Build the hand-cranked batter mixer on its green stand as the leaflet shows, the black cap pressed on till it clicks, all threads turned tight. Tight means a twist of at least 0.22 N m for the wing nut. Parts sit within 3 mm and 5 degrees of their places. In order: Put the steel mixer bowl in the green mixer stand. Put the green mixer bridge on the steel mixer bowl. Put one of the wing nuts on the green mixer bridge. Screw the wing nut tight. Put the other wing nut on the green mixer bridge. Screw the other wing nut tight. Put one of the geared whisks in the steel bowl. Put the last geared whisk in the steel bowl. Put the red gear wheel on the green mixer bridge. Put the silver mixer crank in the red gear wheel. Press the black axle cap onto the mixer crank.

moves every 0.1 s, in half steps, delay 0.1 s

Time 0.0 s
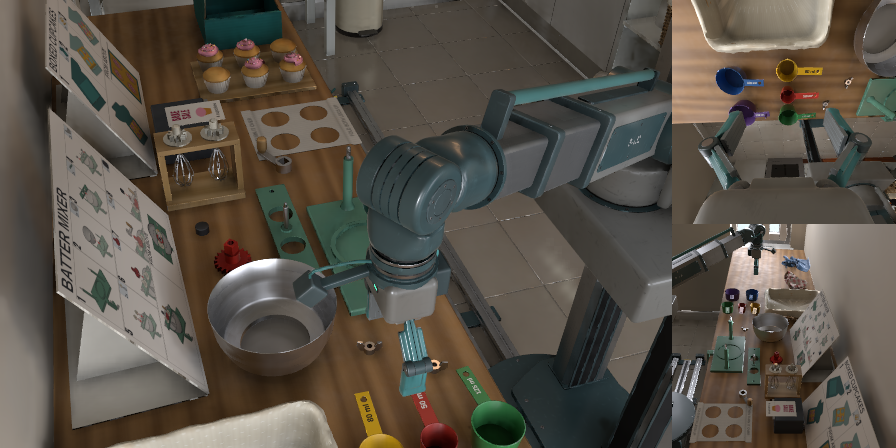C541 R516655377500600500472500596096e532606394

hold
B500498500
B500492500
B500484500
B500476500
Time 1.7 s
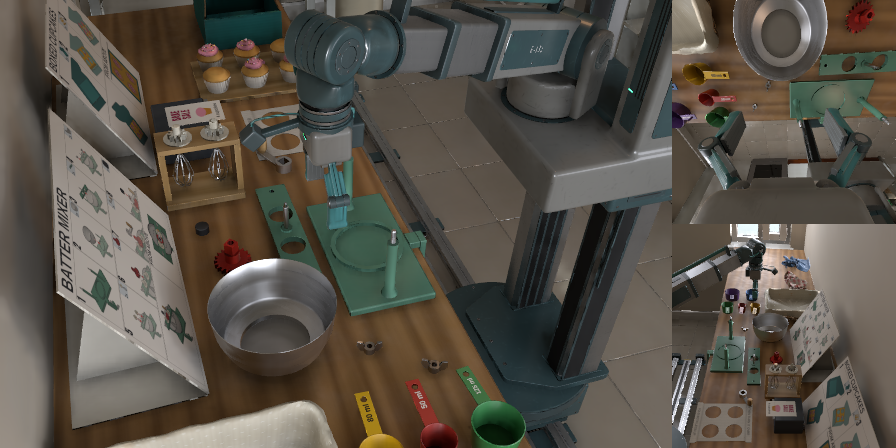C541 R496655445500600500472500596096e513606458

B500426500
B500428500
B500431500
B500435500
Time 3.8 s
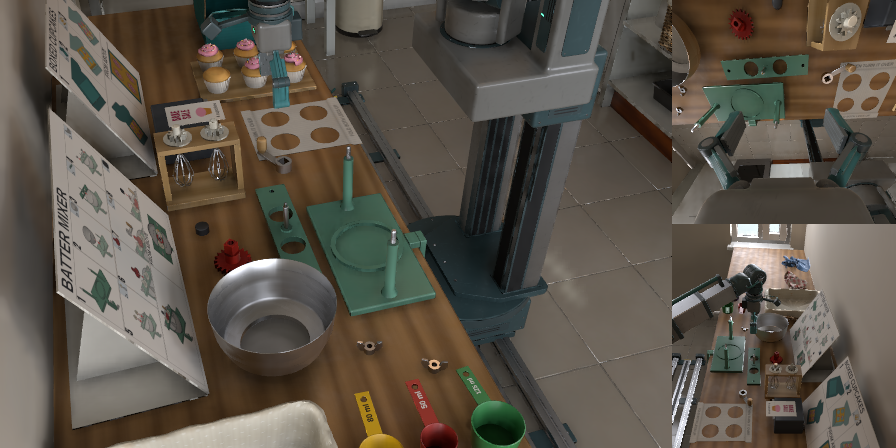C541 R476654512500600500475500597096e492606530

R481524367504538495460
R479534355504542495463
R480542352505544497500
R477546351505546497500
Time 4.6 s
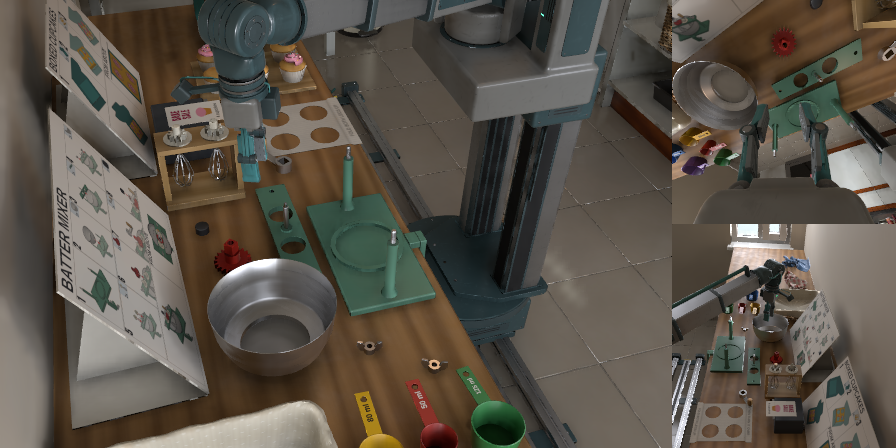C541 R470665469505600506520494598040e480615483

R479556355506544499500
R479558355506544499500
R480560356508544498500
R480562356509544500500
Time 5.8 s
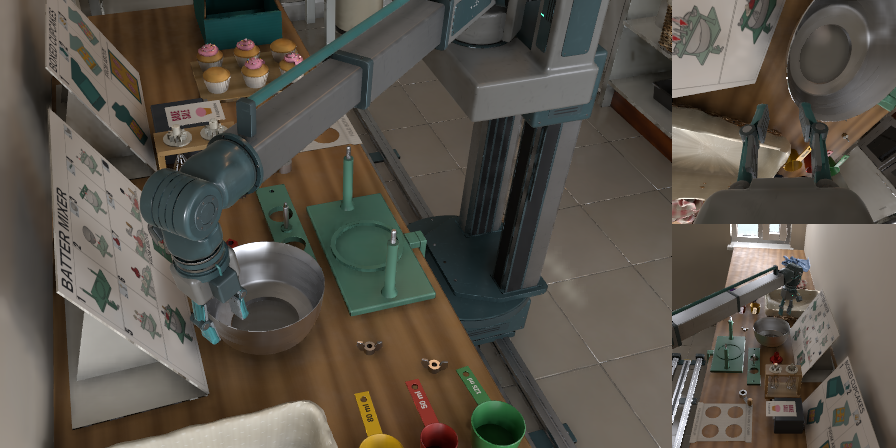C541 R463688417511599511568484572040e469634433

hold
R500500500
R501500502
R509500513499502503500
R518500529496504505500
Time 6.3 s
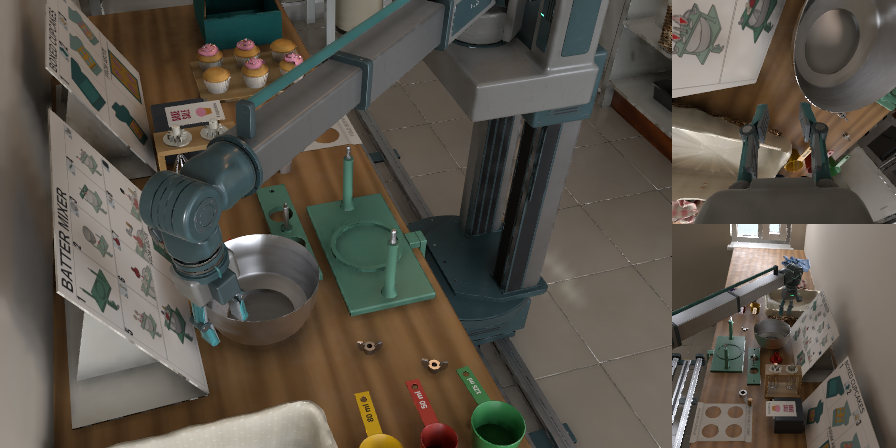C541 R463689417511599511568484571040e469634432

R533500553493506508500
R542500570490508512500
R551500584491508514500
R553500587490510515500
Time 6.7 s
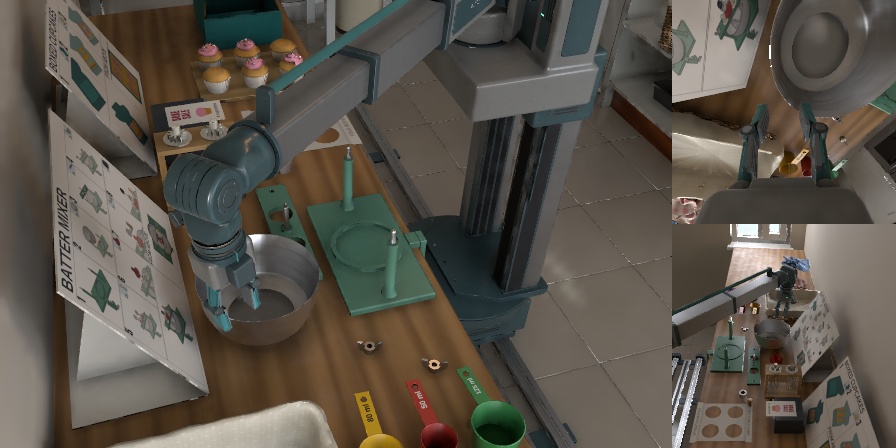C541 R467689425507599507571490570040e474634440

R555500591490510515500
R555500591487510514500
R555500591487510514500
R555500591489510513500
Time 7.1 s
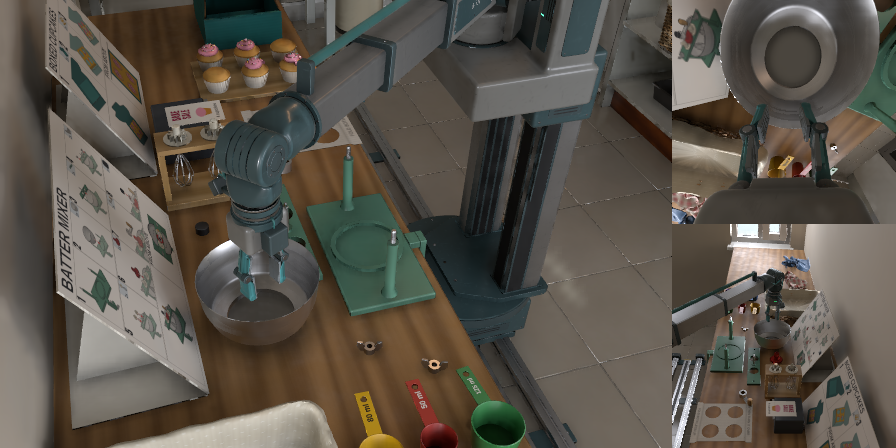C541 R476689439499600501575500566040e487634458

R555500591489510513500
R554502589489510513500
R553504587489510513500
R550512580488508511500
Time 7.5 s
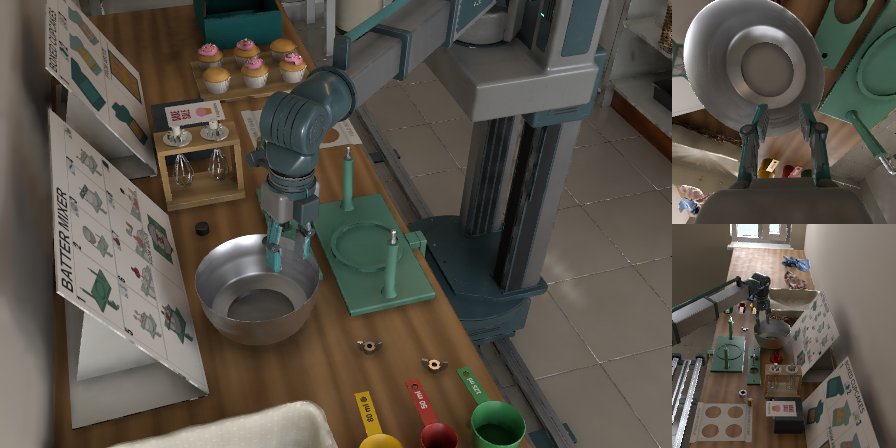C541 R485689455491599494579510561040e502635480

R536532558491506509500
R521554534
R508562514
R502556504
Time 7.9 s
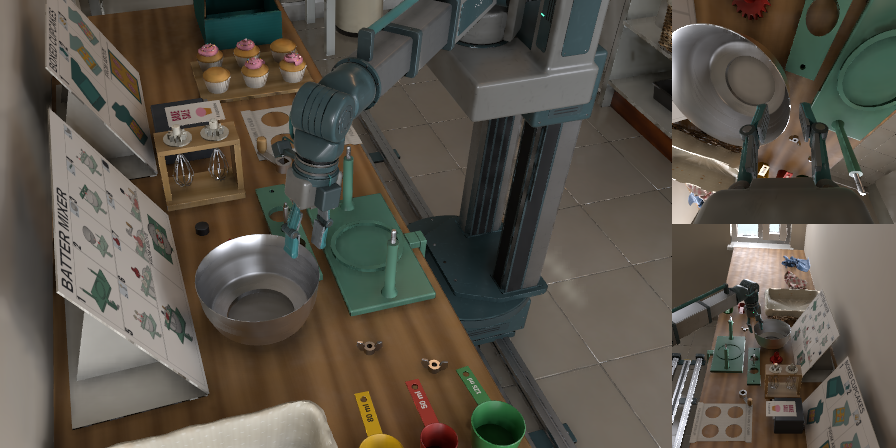C541 R489694462487599491580516558040e508638489

R501536502
R500520500
hold
R500502500500500500460
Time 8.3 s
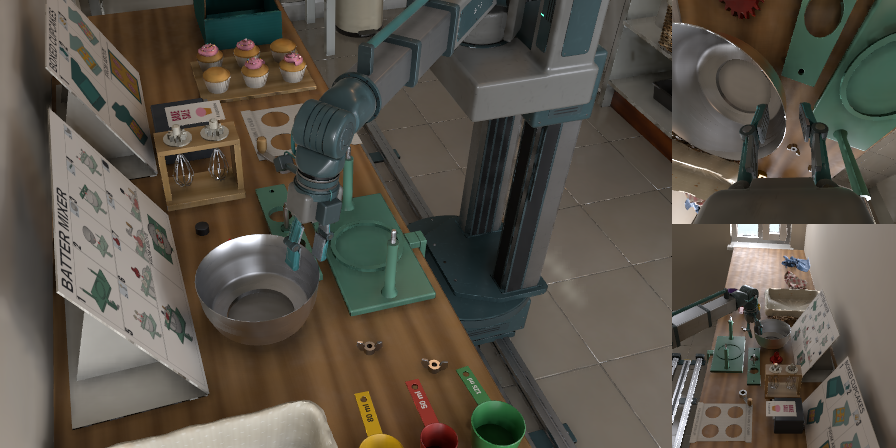C541 R489700462487599491580516558040e508644490

hold
hold
hold
hold
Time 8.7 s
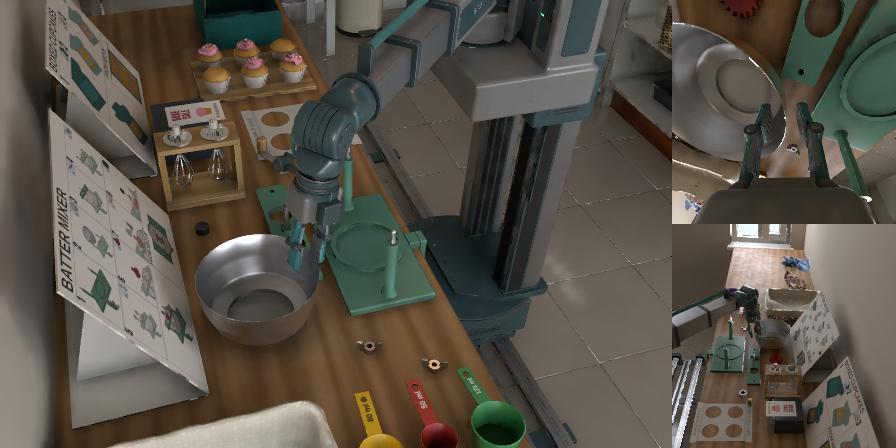C541 R489700462487599491580516558027e508645490

hold
hold
hold
hold
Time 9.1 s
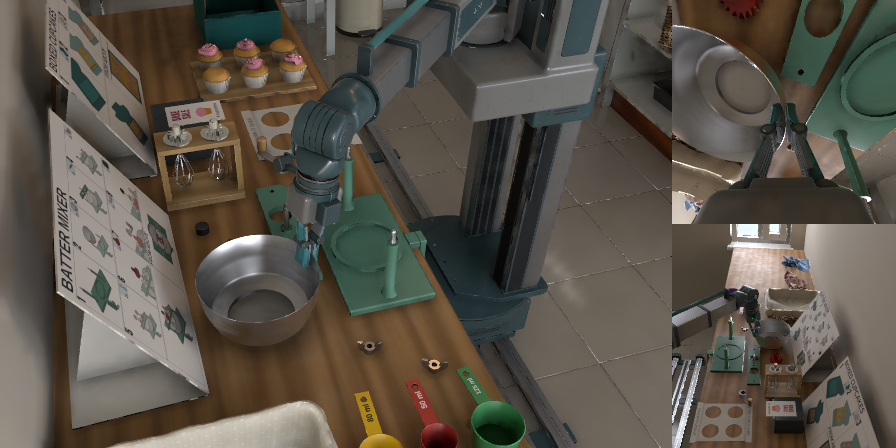C541 R489700462487599491580516558003e508645489

hold
R502480504
R505458513500498500500
R515436542498494501500
R529424575498492501500
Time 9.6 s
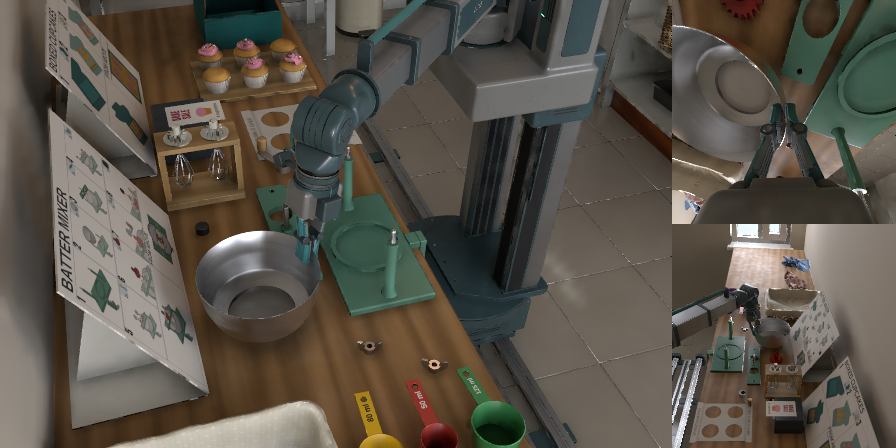C541 R490697463488599491580515559003e508643490

R548430606498490501500
R564442620498490501500
R582460624501488502500
R595474619501488502500
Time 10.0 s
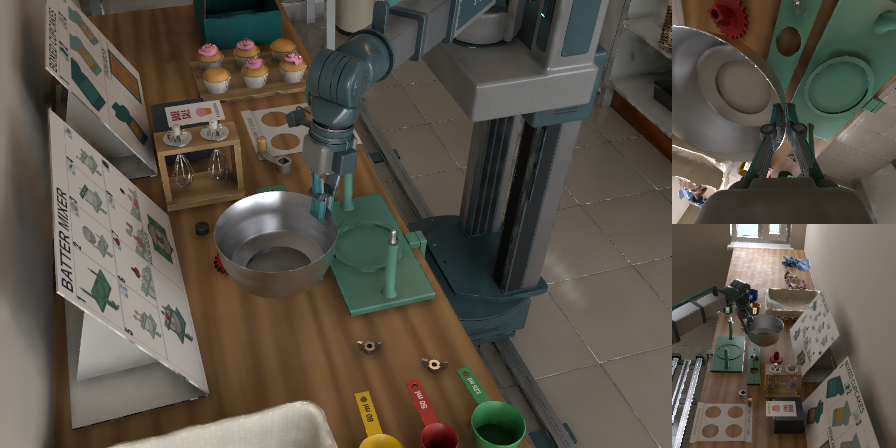C541 R497686478489599490576515563003e514634503

R608488610501488502500
R620498597498488501500
R628512583500488500500
R627522568500490500500
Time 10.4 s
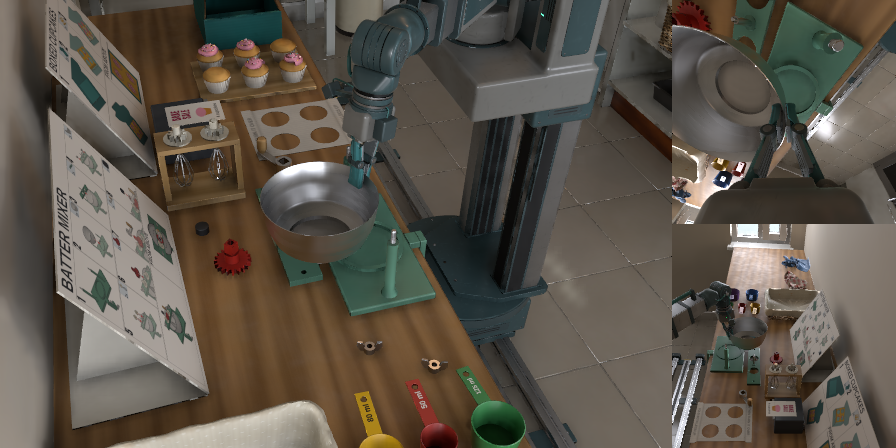C541 R516685497489599490571515568003e533633525

R605532548500492500500
R575536530498494501500
R542528516
hold
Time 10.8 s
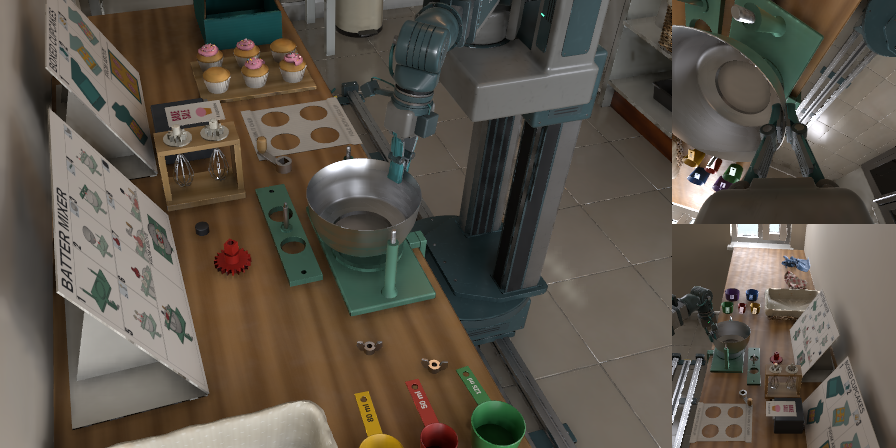C541 R530690503489599490569515571003e545637532

hold
hold
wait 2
R500502500
R497506499
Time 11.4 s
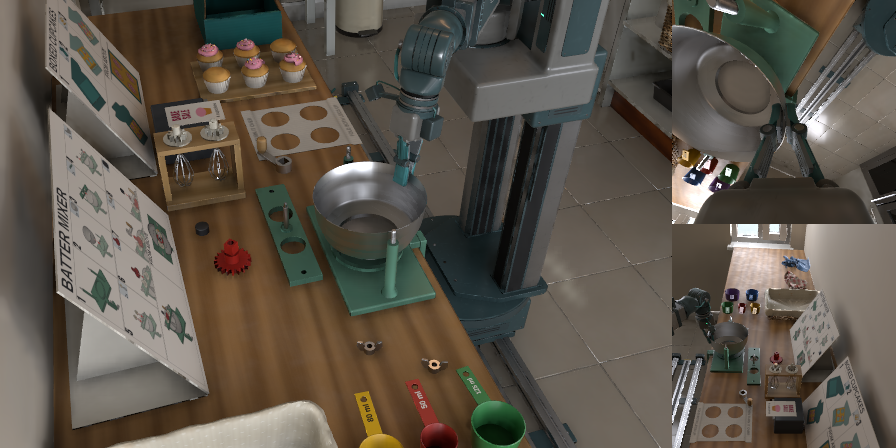C541 R531691503490599489569515571003e546638533

R497510499
R497512499497500504500
R500514500
R500514500
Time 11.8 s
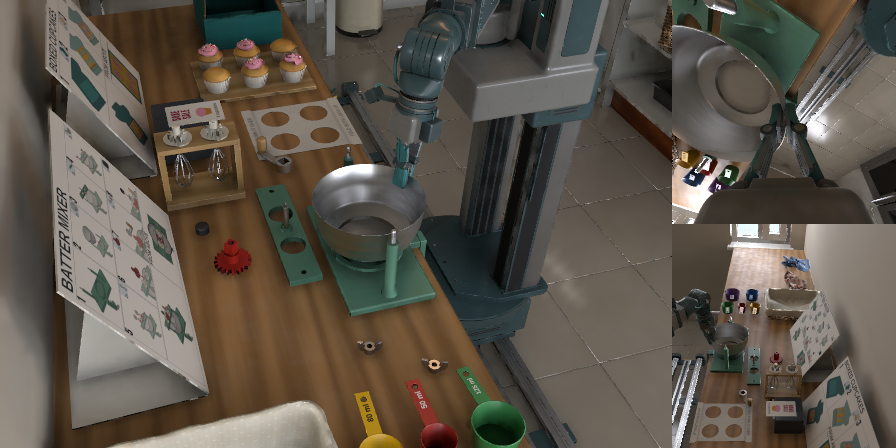C541 R531693503489599489569515571003e546640533

R500512500
R500512500
R500512500
R500512500
